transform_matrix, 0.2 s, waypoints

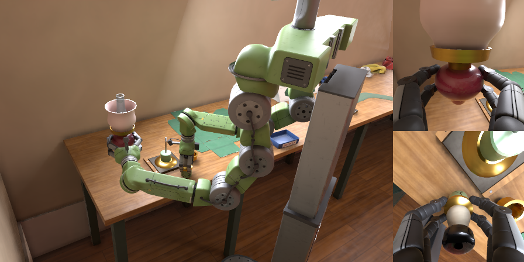R 442 -66 50, 0 0 -100, 42 -91 0, 40, tips 18 -28 146, 18 28 146, -18 28 147, -18 -28 146. L 593 173 263, 78 -63 1, -63 -78 0, 71, tips 19 45 147, 18 -43 146, -18 -41 147, -18 43 147. Base. Camera -195 954 972, 43 -74 -52, -85 -53 5
right matrix: 0.907 0.422 0.003 0.442 0.422 -0.907 0.000 -0.066 0.003 0.001 -1.000 0.050; gripper: 0.040; thumb: 0.018 -0.028 0.146; index: 0.018 0.028 0.146; middle: -0.018 0.028 0.147; ring: -0.018 -0.028 0.146
left matrix: -0.001 -0.631 0.776 0.593 0.007 -0.776 -0.631 0.173 1.000 0.005 0.005 0.263; gripper: 0.071; thumb: 0.019 0.045 0.147; index: 0.018 -0.043 0.146; middle: -0.018 -0.041 0.147; ring: -0.018 0.043 0.147
base: 0.000 0.000 0.000

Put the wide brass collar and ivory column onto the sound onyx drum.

right matrix: 0.907 0.422 0.003 0.442 0.422 -0.907 0.000 -0.066 0.003 0.002 -1.000 0.050; gripper: 0.020; thumb: 0.018 -0.006 0.138; index: 0.018 -0.003 0.134; middle: -0.018 -0.004 0.134; ring: -0.018 0.004 0.134
left matrix: -0.002 -0.631 0.776 0.593 0.007 -0.776 -0.631 0.173 1.000 0.004 0.006 0.264; gripper: 0.057; thumb: 0.018 0.023 0.144; index: 0.028 -0.008 0.138; middle: -0.008 -0.008 0.139; ring: -0.008 0.007 0.138
